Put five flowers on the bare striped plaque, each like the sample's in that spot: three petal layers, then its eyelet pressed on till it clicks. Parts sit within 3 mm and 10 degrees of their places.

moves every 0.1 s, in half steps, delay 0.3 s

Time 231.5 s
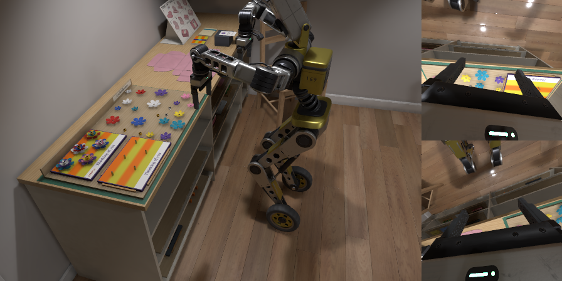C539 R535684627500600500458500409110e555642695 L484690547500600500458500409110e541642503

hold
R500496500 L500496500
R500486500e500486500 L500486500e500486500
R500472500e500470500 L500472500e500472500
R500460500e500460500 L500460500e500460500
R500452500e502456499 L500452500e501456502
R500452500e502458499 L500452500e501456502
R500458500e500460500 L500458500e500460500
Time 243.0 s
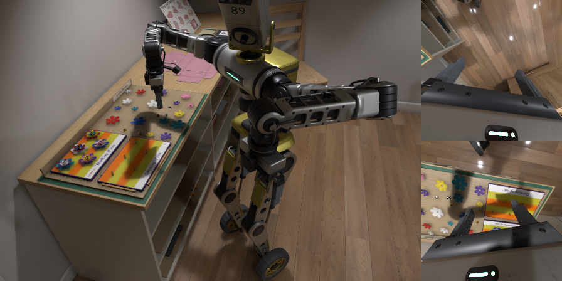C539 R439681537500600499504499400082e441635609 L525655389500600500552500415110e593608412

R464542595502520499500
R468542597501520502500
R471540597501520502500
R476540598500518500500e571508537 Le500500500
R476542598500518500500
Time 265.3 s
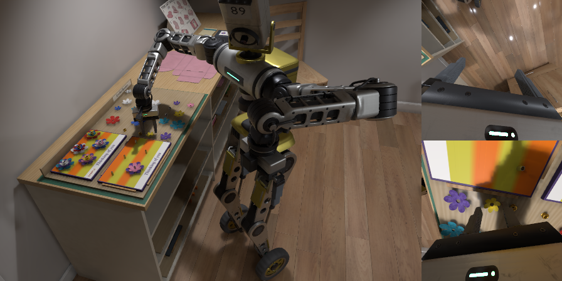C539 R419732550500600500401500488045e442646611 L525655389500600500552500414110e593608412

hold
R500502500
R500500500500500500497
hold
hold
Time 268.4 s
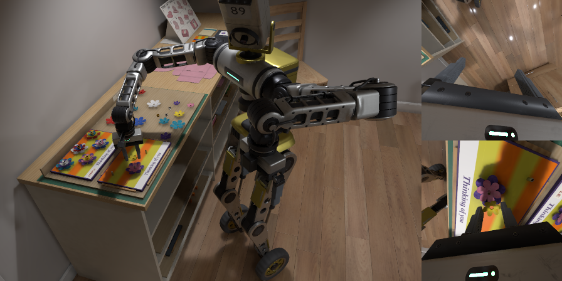C539 R411724496500600500403500477039e426648564 L525655389500600500552500414110e593608412

R505502476
R507508472
R506512475
R504516485
R501518494
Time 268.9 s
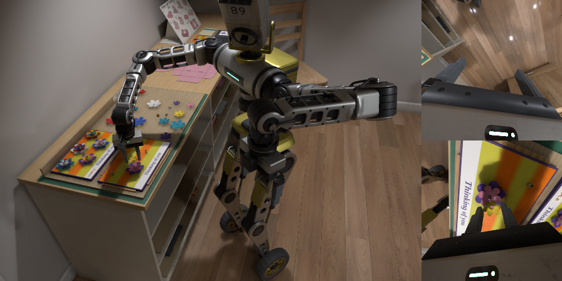C539 R412725492500600500403500477039e426649560 L525655389500600500552500415110e593608412

R500518500
R500516500500500500506
R500512500
hold
hold
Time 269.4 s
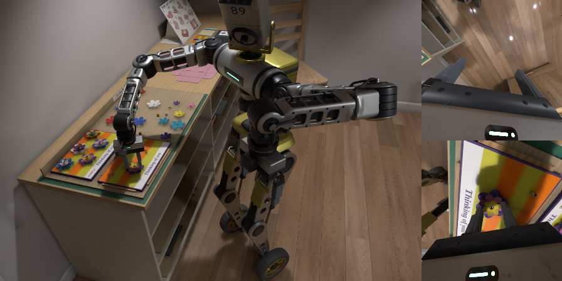C539 R413729490500600500403500477045e426652557 L525655389500600500552500414110e593608412

hold
R500486500
R501472504497500500500
R502466523e494472532
R505468549500500500500e495470554
R508478577
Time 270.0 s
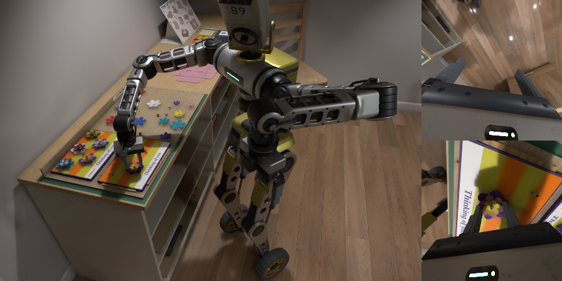C539 R413727491500600500403500477045e426650559 L525655389500600500552500415110e593608412

R511492597
R511500607
R510502610500500500481
R510504610
R512506609
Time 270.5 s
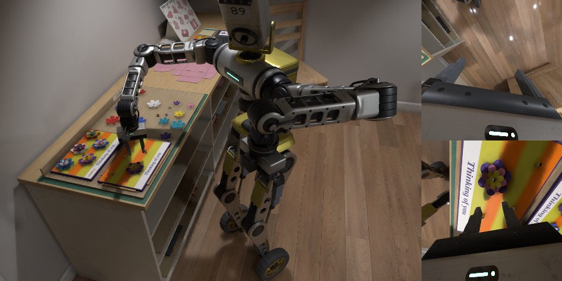C539 R415722509500600499403499477045e427645580 L525655389500600500552500414110e593608412

R512506609
R512504609
R510504610
R510506610
R512506609
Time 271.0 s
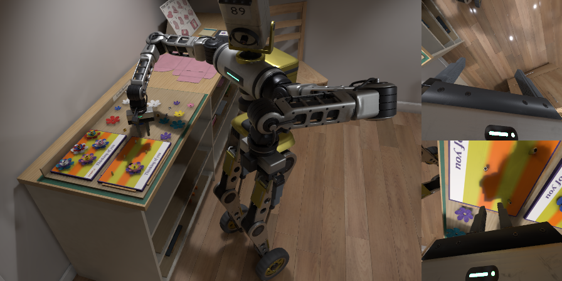C539 R418723542499600499403499477026e440644608 L525655389500600500552500415110e593608412

R512504609
R511504607
R510508603
R508518594
R507528580e544498522
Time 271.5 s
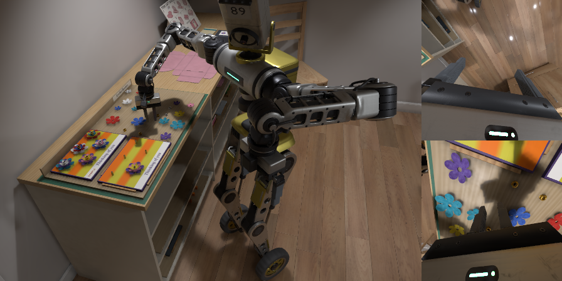C539 R422724572500600499403499477026e461642627 L525655389500600500552500415110e593608412

R505530549
R501526522
R500516507
hold
hold
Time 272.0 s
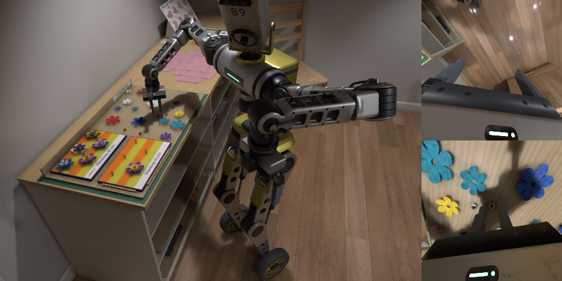C539 R423730589500600499403499477026e470641632 L525655389500600500552500414110e593609412

hold
R499504498502500499500
R499510498
R499514498
R500514500
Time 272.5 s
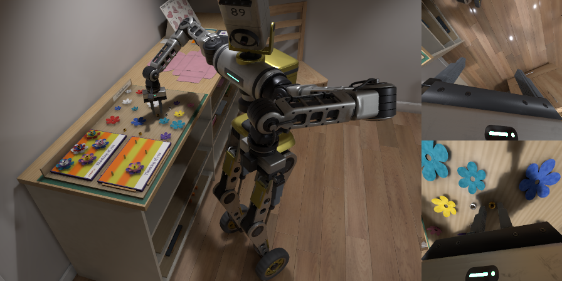C539 R423732590500600500403500477026e470641632 L525655389500600500552500415110e593609412

hold
R500502500
R499500498500500500474
hold
R500500500
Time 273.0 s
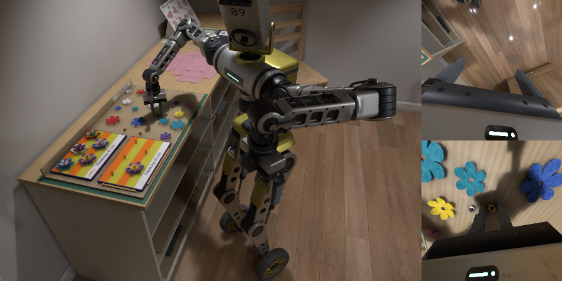C539 R423735590500600500403500477026e468641631 L525655389500600500552500414110e593609412

hold
R500498500
R500488500
R500476497
R499462488
R497454472
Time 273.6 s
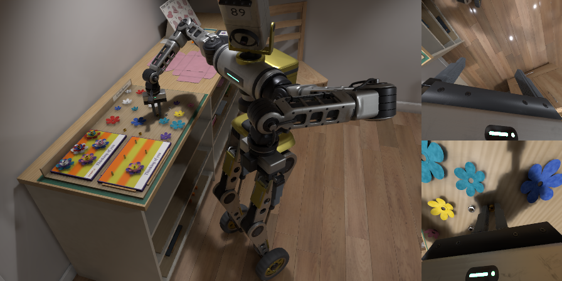C539 R423734589500600500403500477015e468641631 L525655389500600500552500414110e593609412

R493462445
R490478417
R488490404
R488498398e423508451
R489500396e418504441
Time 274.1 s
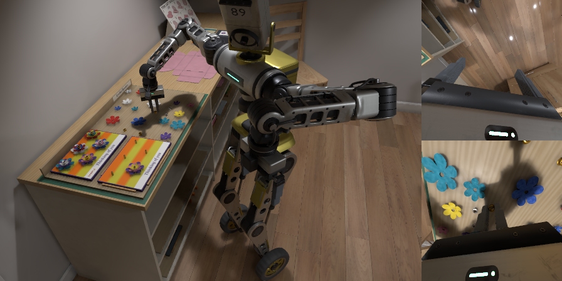C539 R421724575500600500403500477015e464641629 L525655389500600500552500415110e593609412

R487500397e423504431
R486500398e429506426
R488502398e434506419
R487500397
R487498397
